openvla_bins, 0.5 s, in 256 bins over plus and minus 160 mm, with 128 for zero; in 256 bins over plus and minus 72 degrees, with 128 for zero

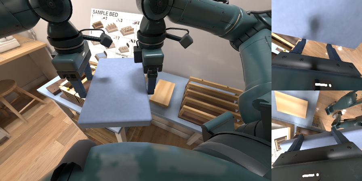R 43 -37 364, 4 68 73, 5 73 -68, 94. L -157 -17 342, -2 69 73, 5 73 -69, 70. Base. Head -24 47. Camera 466, 0 -68 -73

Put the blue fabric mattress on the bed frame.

128 128 128 128 128 128 218 128 128 128 128 128 128 162 129 153 134 128 128
